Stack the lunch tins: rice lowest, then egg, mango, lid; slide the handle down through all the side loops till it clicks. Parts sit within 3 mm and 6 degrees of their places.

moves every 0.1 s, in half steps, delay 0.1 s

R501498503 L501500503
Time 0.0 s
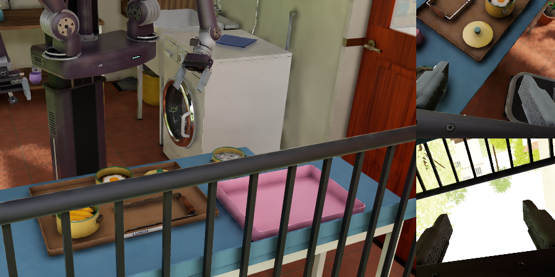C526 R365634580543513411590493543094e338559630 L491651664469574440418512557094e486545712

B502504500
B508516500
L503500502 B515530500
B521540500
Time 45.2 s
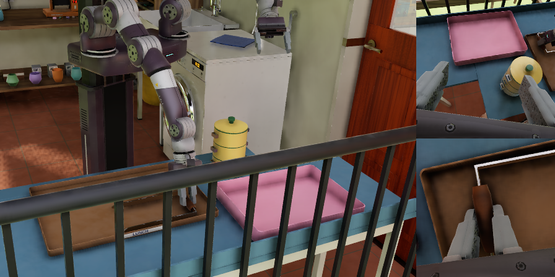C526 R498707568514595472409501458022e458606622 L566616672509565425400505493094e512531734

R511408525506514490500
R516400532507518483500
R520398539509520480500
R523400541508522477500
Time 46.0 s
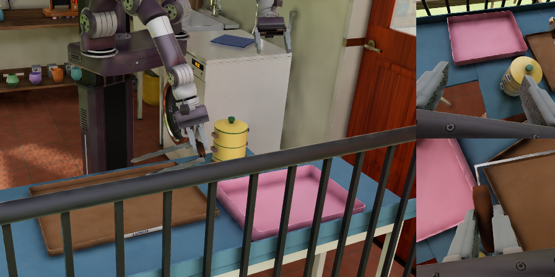C526 R507667583533590472406531488022e453569634 L566616672509565425400505493094e512531734

R524416543501524473500
R523420541500524475500
R523422541501526473500
R525424542499526474500
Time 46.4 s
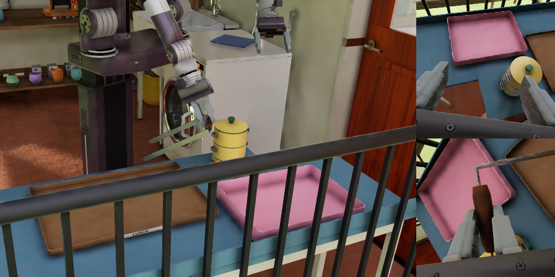C526 R512649592545582465414550506022e448556644 L566616673509565425400505493094e512531734

R525426542496524475500
R525428542494524474500
R523428541492526473500
R520430539491526474500
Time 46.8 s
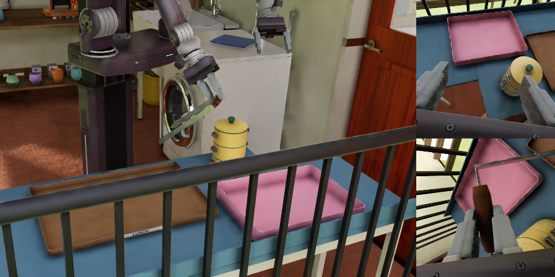C526 R518633601553571453428567519022e448542652 L566616672509565425400505493094e512531734

R520432539491524474500
R518436538489524475500
R519438536488524477500
R519442536488524477500
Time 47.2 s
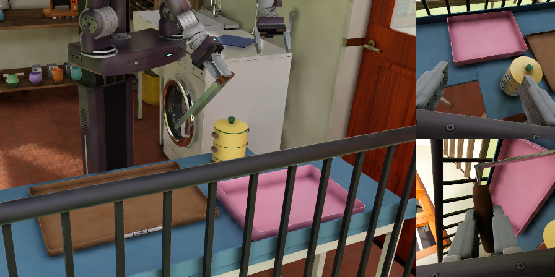C526 R522618609555556438447581526022e447535661 L566616673509565425400505493094e512531734

R518444538486526476500
R518444538483526477500
R517448539482524479500
R515452538481524480500
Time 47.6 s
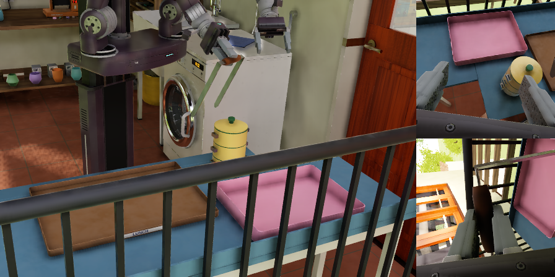C526 R526606618549539422467591525022e449534670 L566616673509565425400505493094e512531734

R515456538481524480500
R515462538481524480500
R513468537479526481500
R512482539478524483500
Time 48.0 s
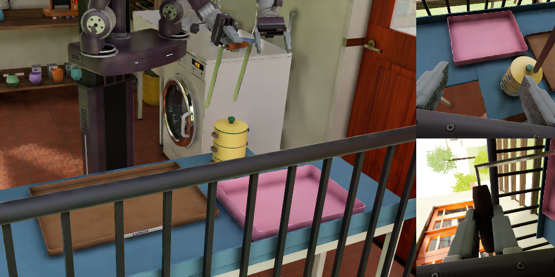C526 R530598626537521410485597517022e456538677 L566616673509565425400505493094e512531734

R511498538479522484500
R507522529482518487500
R504540521486514492500
R500540512493508496500
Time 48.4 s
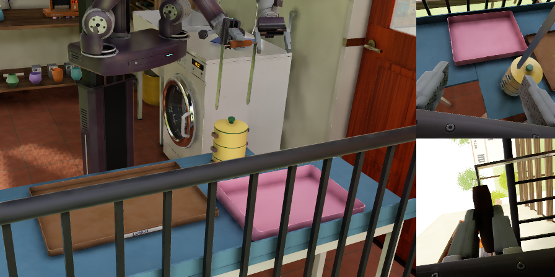C526 R532600634523504403497600504022e468549684 L566616673509565424400505493094e512531734

R498530503
R496516500
hold
hold
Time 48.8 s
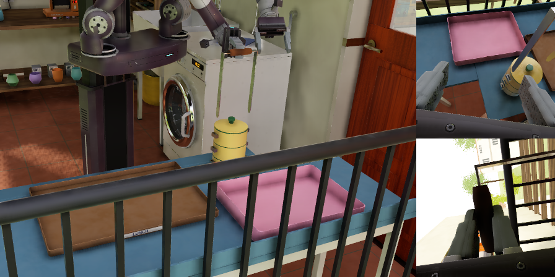C526 R532606635521502402498600502022e473556686 L566616673509565424400505493094e512531734

hold
R498496499498500499500
hold
R492510498
R487528499501498498500
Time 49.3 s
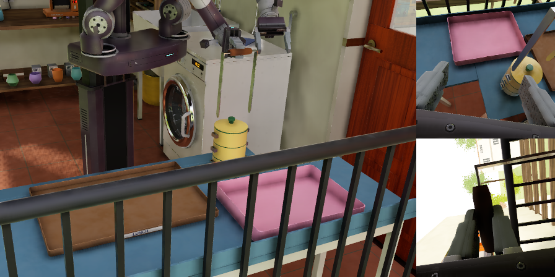C526 R533606635521502402498600501022e473556686 L566616673509565424400505493094e512531734

R487544499500498496500
R489552499
R492550498
R494542499
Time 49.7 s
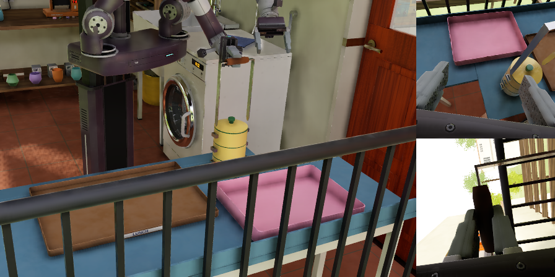C526 R531615635522501402500600501022e476561686 L566616673509565424400505493094e512531734

R496538500
R496538500
R496540500
R496546500
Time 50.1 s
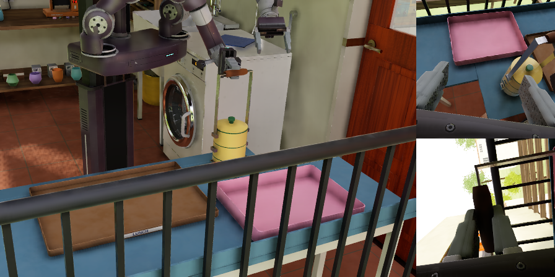C526 R531624635522501402500600501022e479568686 L566616673509565424400505493094e512531734

R497548501
R497550501
R496550500
R496550500
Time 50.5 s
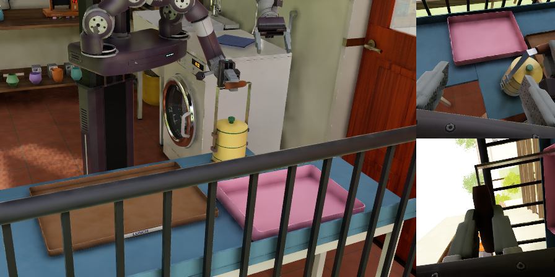C526 R531635635522501402500600501022e482577687 L566616673509565424400505493094e512531734

R496550500
R496548500502498501500
R497546501
R497542501502500501500
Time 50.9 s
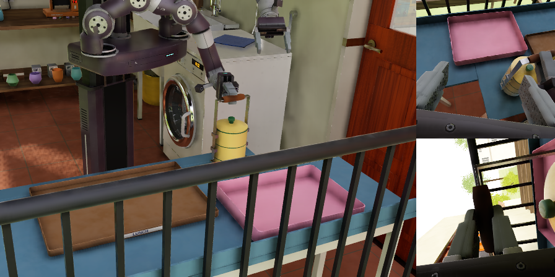C526 R530647635522502403500600502022e484587687 L566616673509565424400505493094e512531734

R497534501504500500500
R496528500506500501500
R495530497508500502500
hold
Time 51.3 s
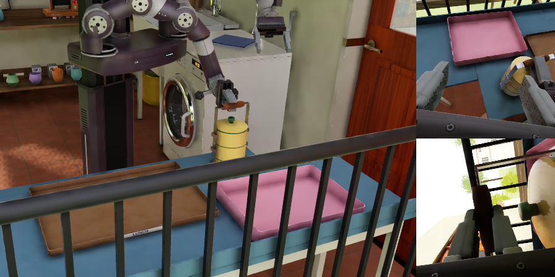C526 R531652635522501402501600501022e485592687 L565615673509565424400506493094e512531734

R494524499
R494512499507500504500
R494502499505500503500
R494494499503500502500
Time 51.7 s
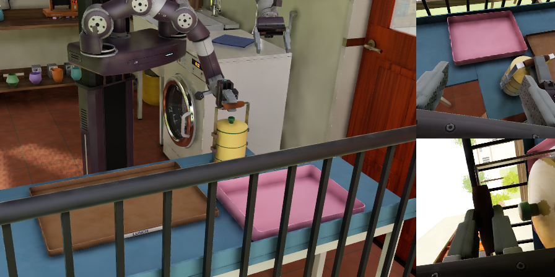C526 R531652635522501402501600501022e485593687 L565616673509565424400505493094e512531734

R494492499502500501500
hold
R496492500
hold
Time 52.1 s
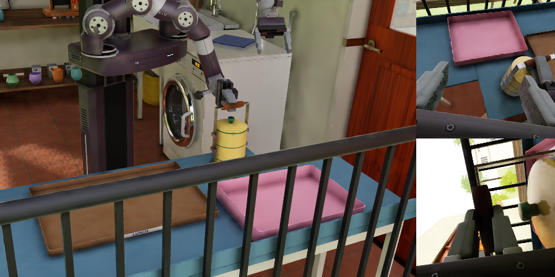C526 R531652635523502403500600502022e485591687 L566616673509565425400505493094e512531734

hold
R497492501498500499522
hold
hold
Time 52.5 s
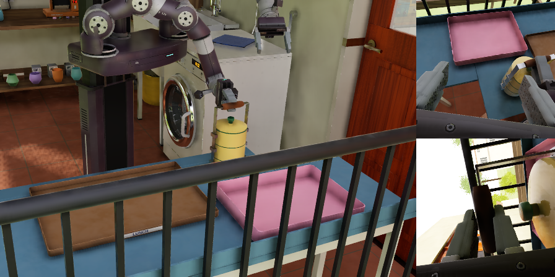C526 R531651635522502403500600502039e485590687 L566616673509565424400505493094e512531734

hold
R498500499
R495500509
R492498523
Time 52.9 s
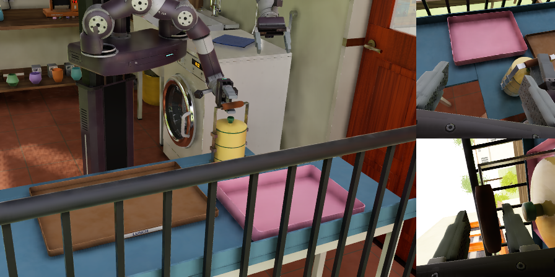C526 R530651635522502403500600502044e485591687 L566616673509565424400505493094e512531734

R489496540
R486496554
R482492564
R481484570
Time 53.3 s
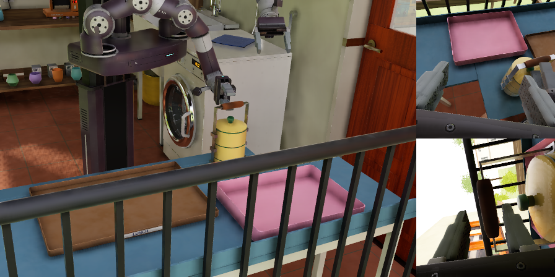C526 R529651643522502403500600502044e483590693 L566616673509565424400505493094e512531734

R482476565
R483472555
R488472541
R492480526
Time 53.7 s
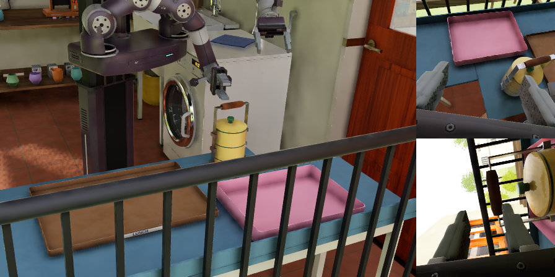C526 R525647657523502403500600502044e480586702 L566616673509565424400505493094e512531734

R495488513
hold
hold
R497498498
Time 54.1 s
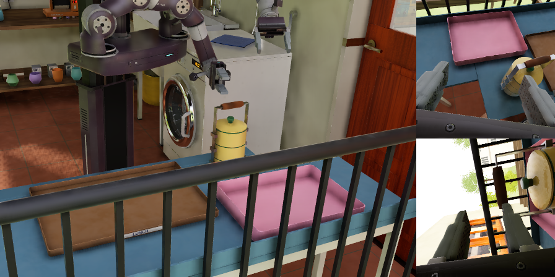C526 R525644661522502403500600502044e479584705 L566616673509565424400505493094e512531734

hold
hold
R495498497
hold
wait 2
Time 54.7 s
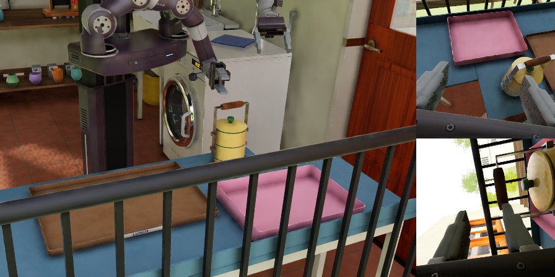C526 R524644661522502403500600502044e479584705 L566616673509565424400505493094e512531734

hold
hold
hold
hold
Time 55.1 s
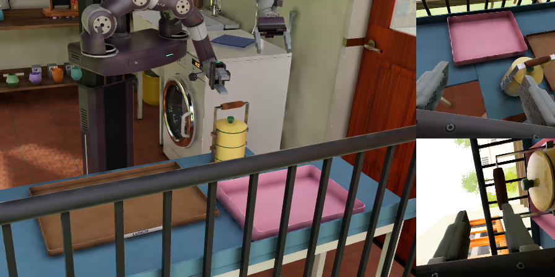C526 R524644661522502403500600502044e479584705 L566616673509565424400505493094e512531734

hold
hold
hold
hold
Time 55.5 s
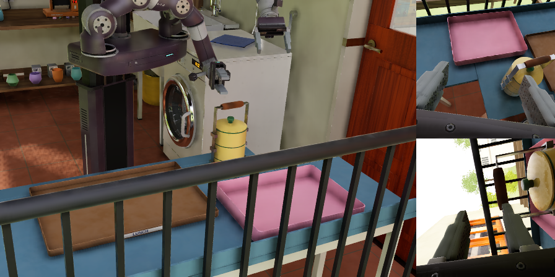C526 R524644661522502403500600502044e479584705 L566616673509565424400505493094e512531734

done
